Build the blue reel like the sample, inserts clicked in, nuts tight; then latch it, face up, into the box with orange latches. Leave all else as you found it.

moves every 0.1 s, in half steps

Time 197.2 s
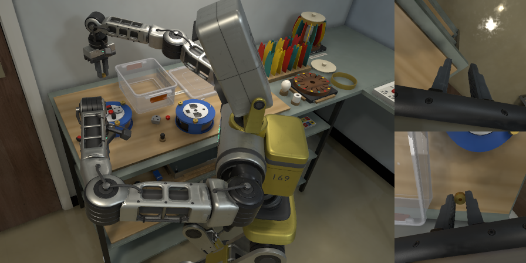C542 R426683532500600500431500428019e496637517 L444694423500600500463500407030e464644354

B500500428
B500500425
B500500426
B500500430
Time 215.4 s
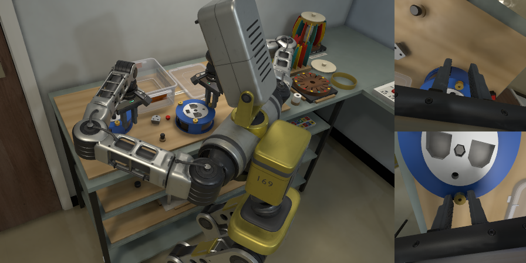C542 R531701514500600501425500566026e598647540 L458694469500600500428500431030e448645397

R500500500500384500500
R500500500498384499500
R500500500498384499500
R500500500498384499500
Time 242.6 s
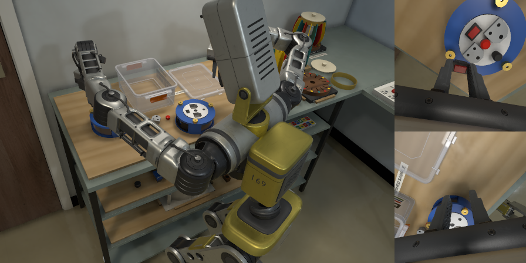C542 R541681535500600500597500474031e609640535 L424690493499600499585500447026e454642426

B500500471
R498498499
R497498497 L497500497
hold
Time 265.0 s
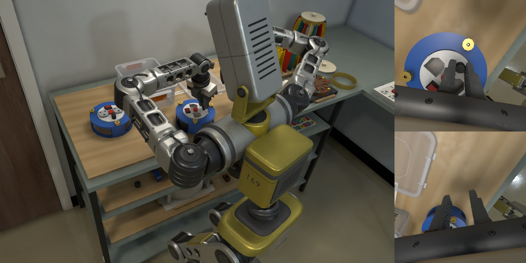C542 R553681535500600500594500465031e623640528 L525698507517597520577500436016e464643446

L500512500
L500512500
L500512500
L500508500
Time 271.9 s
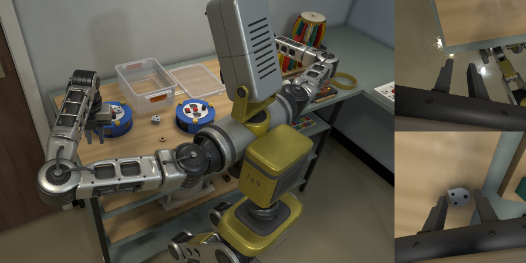C542 R590712576500600500557500582046e635652521 L438680431500600500599500513025e439643361

hold
R500500500
hold
R500500500502500501460
R500500500500500500460
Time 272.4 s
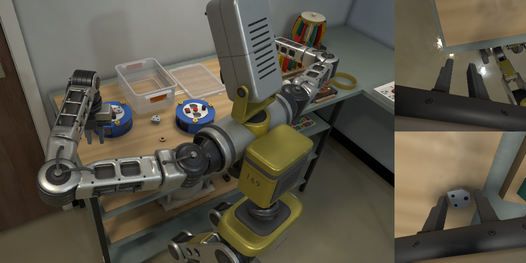C542 R590712576500600500557500582044e636652521 L438680431500600500599500513025e439643361

R500500500500502500460
R500500500500500500490
R500500500500500500490
R500500500500500500490
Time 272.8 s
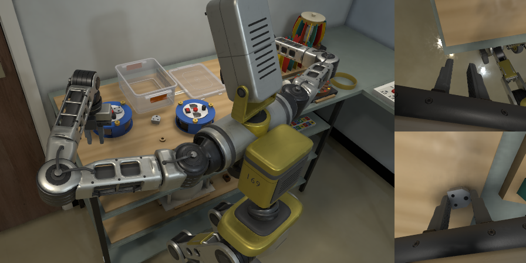C542 R590712576500600500557500582034e636652521 L438680431500600500599500513025e439643361

hold
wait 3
R500486500
R494474495500502500500
R470468473500508500500
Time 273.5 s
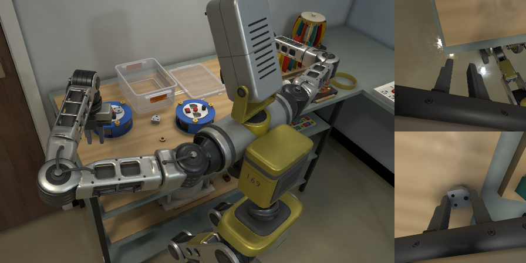C542 R589710576500600500558500582034e636652521 L438680431500600500599500513025e439643361

R443468450500516500500
R421472435500520500500e486488507
R411476426500522500500e479484513
R407478421500524500500e471484520 L500502500
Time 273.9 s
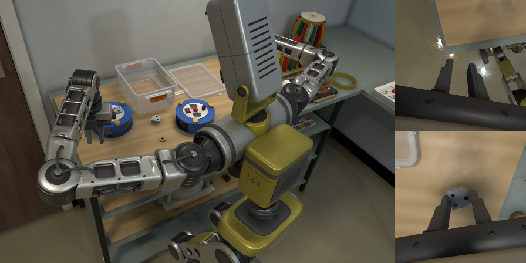C542 R574704563500600501568500573034e634650522 L438680431500600500599500513025e439643361

R409480419499526502500e462486523
R407480421499526502500e454484527
R407478421499526502500e442478530
R407478421498524499500e433474530
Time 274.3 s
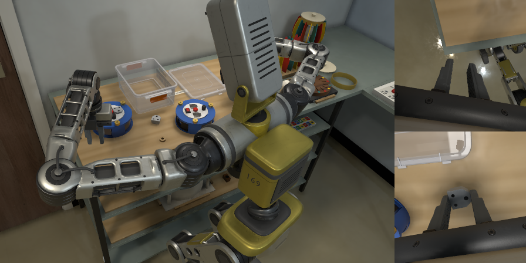C542 R554699546500600501581500559034e624646528 L438680431500600500599500513025e439643361

R407478421500524500500e425470528
R407478421499526502500
R407478421499526502500
R407478421499526502500
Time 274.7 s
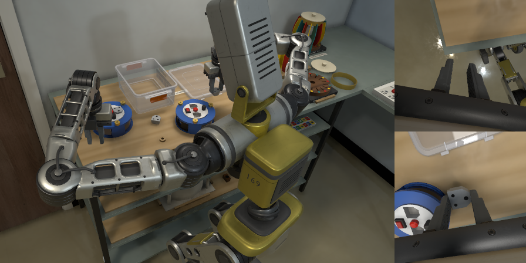C542 R534694529500600500590500544034e606640533 L438680431500600500599500513025e439643361

R409480422500524500500
R417486428500522500500
R429496439499520502500e417476494
R455512463499512502500e450488495
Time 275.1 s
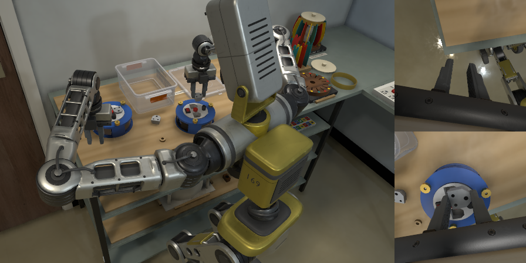C542 R516692513500600500596500529034e585634534 L438680431500600500599500513025e439643361

R483522486e477506499
R497518497
hold
R502500501500502500500
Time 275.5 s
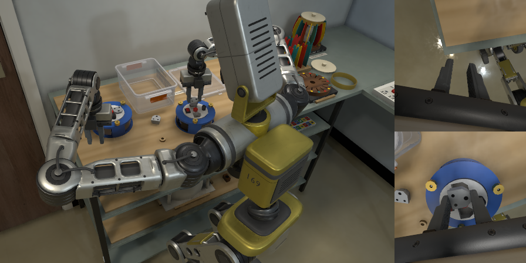C542 R514695511500600500596500527034e582635534 L438680431500600500599500513025e439643361

R502500501
hold
hold
R500504503
R500508503
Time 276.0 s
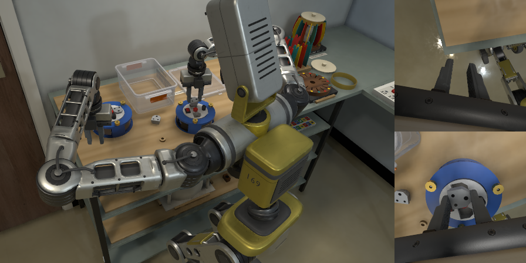C542 R514695511500600500597500526034e583635534 L438680431500600500599500513025e439643361

R502512501
R500512500
R500510500
R500510500
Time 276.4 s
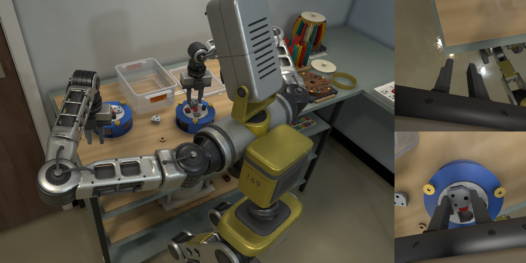C542 R514697512500600500597500526034e583636534 L438680431500600500599500513025e439643361

R500512500
R500512500
R500510500
R500510500
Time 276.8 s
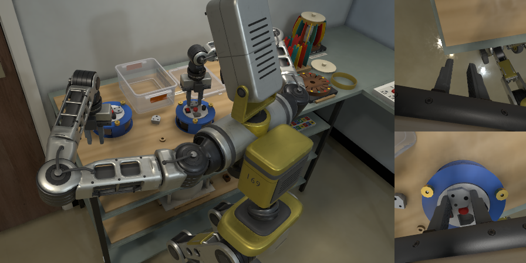C542 R514700512500600500597500526034e582638534 L438680431500600500599500513025e439643361

R500510500
R500508500
hold
R500506500
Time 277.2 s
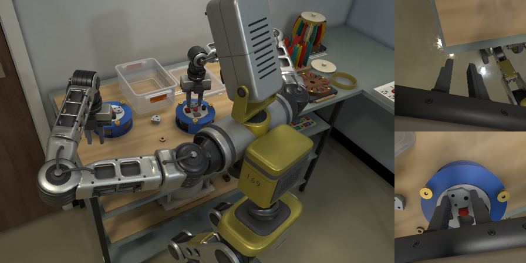C542 R514701512500600500597500526034e582638534 L438680431500600500599500513025e439643361

hold
R500500500
hold
hold
hold
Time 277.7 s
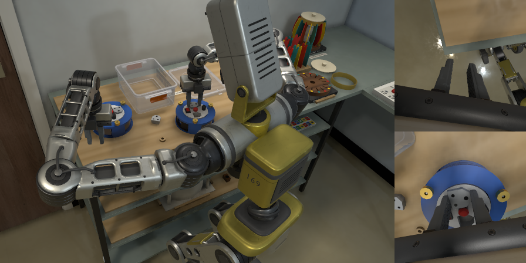C542 R514701512500600500597500526034e582638534 L438680431500600500599500513025e439643361

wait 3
R500504500
R500506500
R500508500
R500510500
R500514500
R500516500
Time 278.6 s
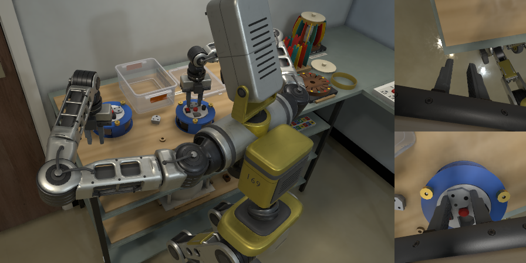C542 R514701512500600500597500526034e582638534 L438680431500600500599500513025e439643361

hold
hold
R500514500
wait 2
R500510500
R500508500
R500504500
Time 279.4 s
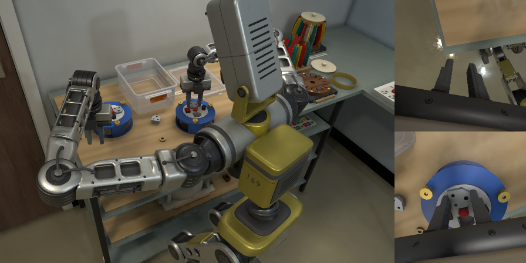C542 R514701512500600500597500526034e582638534 L438680431500600500599500513025e439643361

R500500500
hold
hold
R500500500499500502510
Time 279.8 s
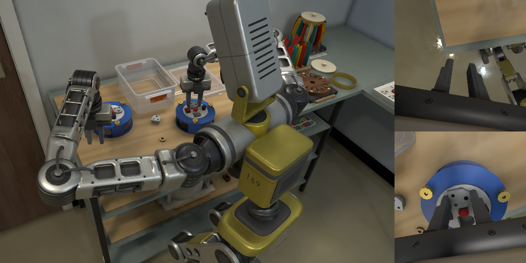C542 R514701512500600500597500526039e582638534 L438680431500600500599500513025e439643361

R500500500499500502509
R500500500500500500500
hold
hold
hold
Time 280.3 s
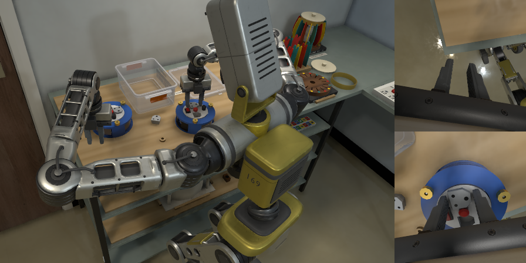C542 R514701512500600500597500526043e582639534 L438680431500600500599500513025e439643361

R500486500 L507504511500508503521
R503470503500502500500 L514510527501520506500
R520450514500506500500 L526518550500536510500
R542440527500514500500 L536524569499552514500
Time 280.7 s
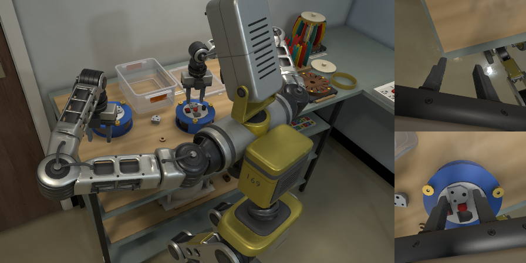C542 R516695513500600500597500524043e585636534 L441682436496600501600504499046e437642366

R571448543500524500500 L546528582497560516500
R592464555500530500500 L549530588496564517500
R600472562498532499500 L549530588493566518500e496486606
R600474562498534499500 L549530588490566518500e503486609
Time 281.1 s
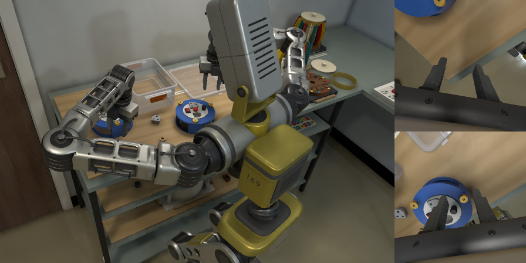C542 R533686524499600499600501504043e605636533 L451689454483599501587515453046e435640386

R593478557500532500500 L547528588490564518500e513490612
R583480550501528498500 L548530589489564520500
R560484537501520498500 L548530589486564520500
R535490524501512498500 L548528589483562520500
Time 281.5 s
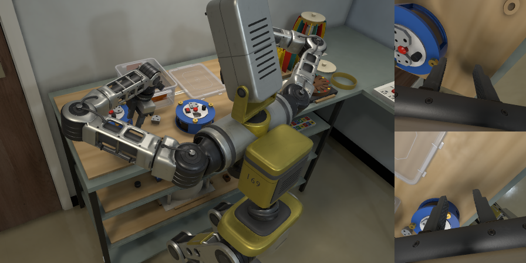C542 R551681534499600500599501484043e622640528 L462695474471596503553519417046e439639411

R517496511 L547530588481562520500
L547528588481562520500
L545528584479558519500e564500592
L541524576480552517500
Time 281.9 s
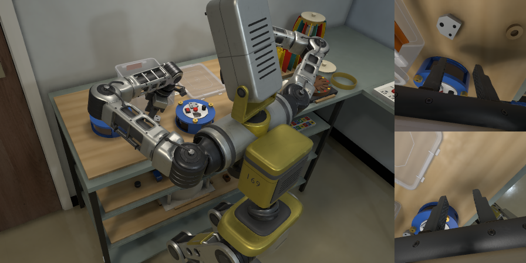C542 R553681536500600500598500482043e623641527 L472701492459591505508509401046e451640433

L531518557484538513500
L518512535490524510500
L507504516496512505500
hold
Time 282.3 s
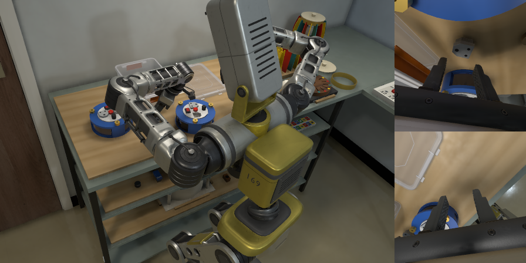C542 R553681536500600500598500482043e623640527 L476704501453588506487500401046e459641442

hold
hold
L500514500
L502530501
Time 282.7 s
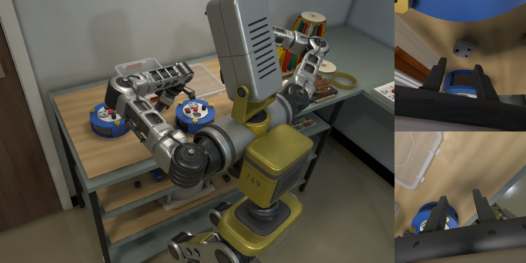C542 R553681536500600500598500482043e623640527 L476705501453588506487500401046e459641442

L502536501
L500532500
L500518497
hold
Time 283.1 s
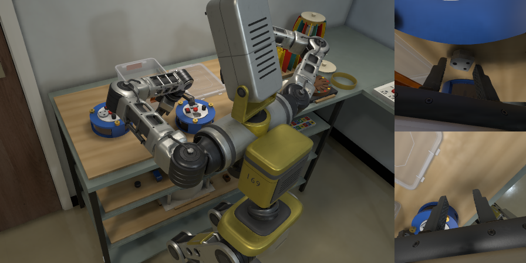C542 R553681536500600500598500482043e623640527 L476711501453588506487500401046e459645442

L500500500
hold
L500500500498500499460
L500500500498500499460
L500500500500500500460
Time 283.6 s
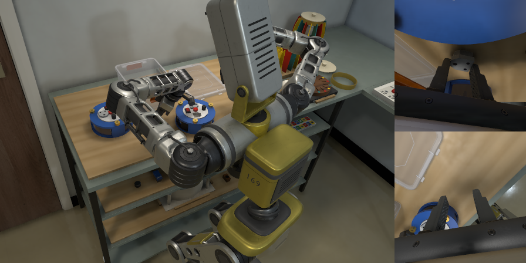C542 R553681536500600500598500482043e623640527 L476711501454588506488500401034e459645442

L500500500500500500490
L500500500500500500490
L500500500500500500490
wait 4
L500486500
L502466501
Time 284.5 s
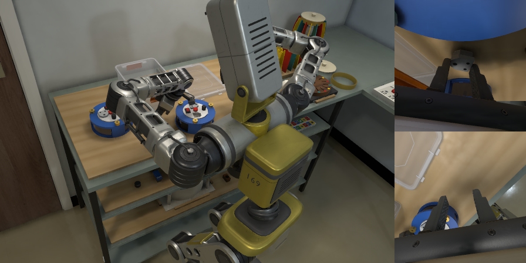C542 R553681536500600500598500482043e623640527 L477709501454588506487500401033e459645442

L507434501500506500500
L517412498498514496500
L541414498497532495500e500450487
L562434497495552491500e502458488
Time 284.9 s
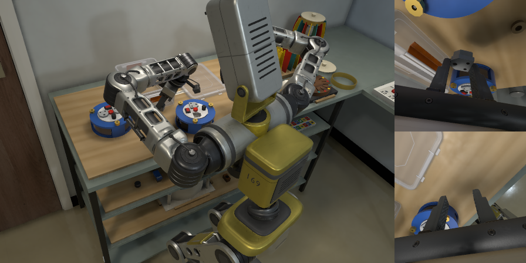C542 R553681536500600500598500482043e623640527 L483692501458590512470499405033e459636440

L575458497496562492500
L576476496498564493500
L578488497501564496500
L578490497503564497500
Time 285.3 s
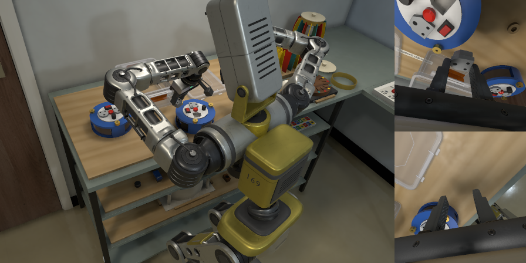C542 R553681536500600500598500482043e623641527 L499687500472592528430500429033e459633439

L578492497504566501500
L576494496506564502500
L569514498507558504500
L557536497509546505500
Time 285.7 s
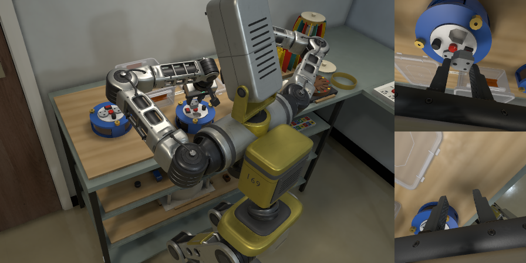C542 R553681536500600500598500482043e623641527 L515688499485589543406501467033e460634440

L533544498506528505500
L511536499502510501500
L501522498
L500508500
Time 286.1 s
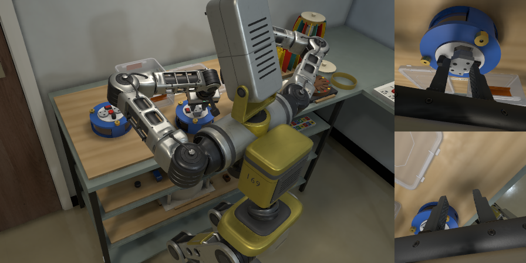C542 R553681536500600500598500482043e623641527 L518695499488588545403500474033e460638442

hold
hold
L500500500500494500500
L500500500500490500500e509490505
L500500500500488500500
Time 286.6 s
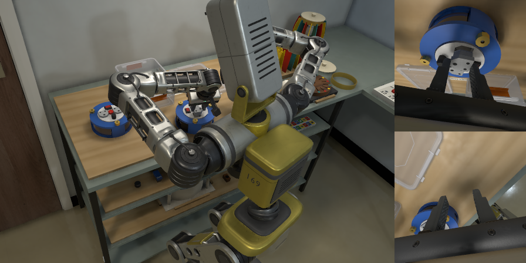C542 R553681536500600500598500482043e623641527 L518695499486588545404500471033e461637442

L503500500500488500500
hold
L500500500
hold
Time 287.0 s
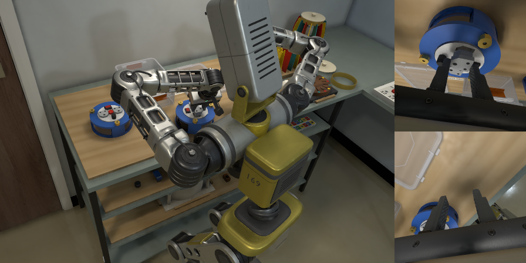C542 R553681536500600500598500482043e623641527 L518695499484588544406500466033e463636443

hold
hold
L500504500500498500500
L501508498
L501510498
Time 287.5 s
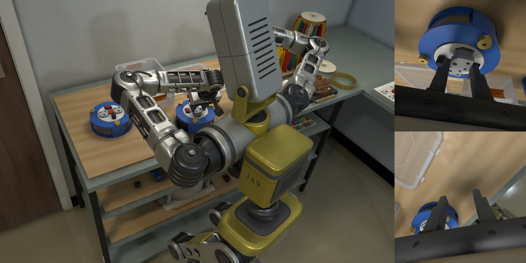C542 R553681536500600500598500482043e623641527 L518696499484588544406500465033e463637444

L500510500
L500512500
L500514500
L500500500
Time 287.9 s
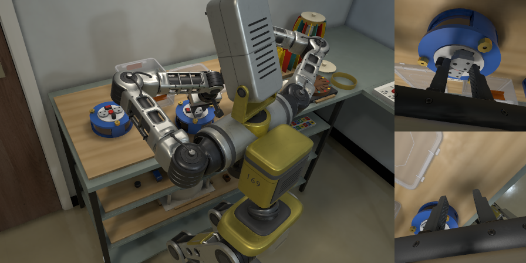C542 R553681535500600500598500482043e623640527 L518697499484588545406501465033e463637444

hold
hold
hold
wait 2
L499496502
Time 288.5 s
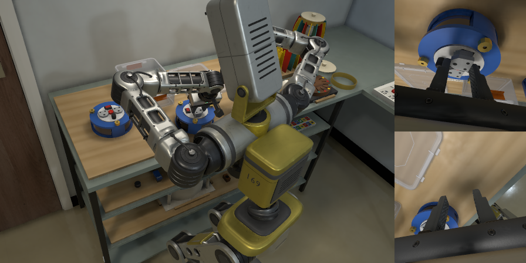C542 R553681536500600500598500482043e623641527 L518697499484588544406500465033e463637444

L499492502
hold
hold
hold
L500502500
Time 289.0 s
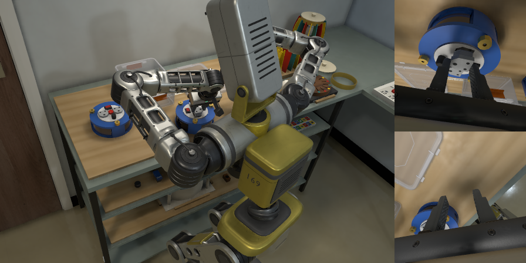C542 R553681536500600500598500482043e623641527 L518696499484588544406500465033e463637444

L501506498500498500500
L503510500
L502512501
L500512500
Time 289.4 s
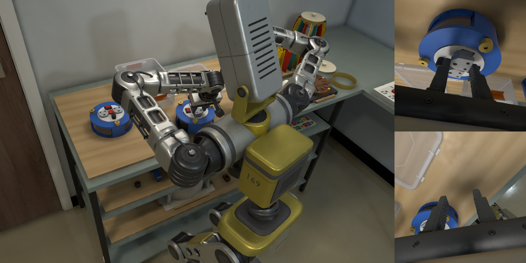C542 R553681535500600500598500482043e623640527 L518697499483588544407500464033e463637444

L500500500
L499500502
hold
hold
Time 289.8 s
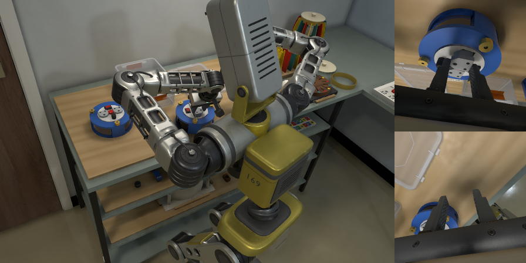C542 R553681536500600500598500482043e623641527 L518697499483588544407500464033e463637444

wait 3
L498502499
L498506499
L498508499
L498512499
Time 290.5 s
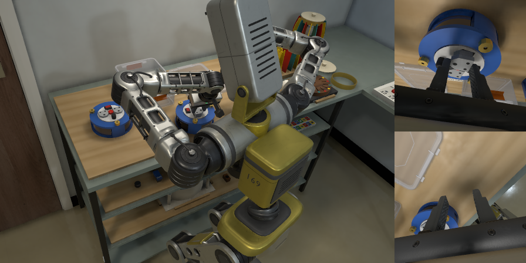C542 R553681535500600500598500482043e623640527 L518697499484588544407501464033e463637444

L498518499499500502500
L499500502500500500500
L499500502499500502500
hold
